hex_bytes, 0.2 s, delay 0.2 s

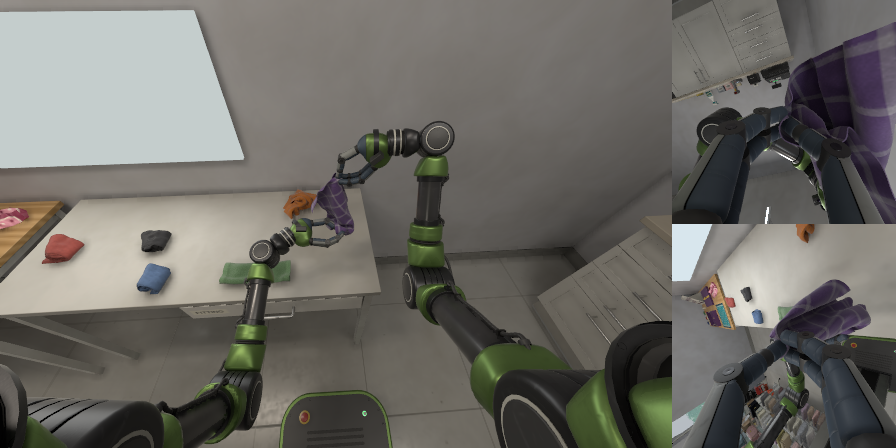R 16 385 507, -69 72 5, 72 69 -6, 0, tips 0 -6 145, 12 5 147, -12 6 146. L 10 569 462, 100 7 5, -2 -40 92, 0, tips 0 5 146, 12 -5 146, -12 -5 148. Base. Head -3 49. Camera 1600, 0 75 66, 100 0 0

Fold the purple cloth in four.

81F88984981181481AFF38008008008008008008008008007A48587EB8BA8DA8DBFFF800800800800800800800800800800800800800800
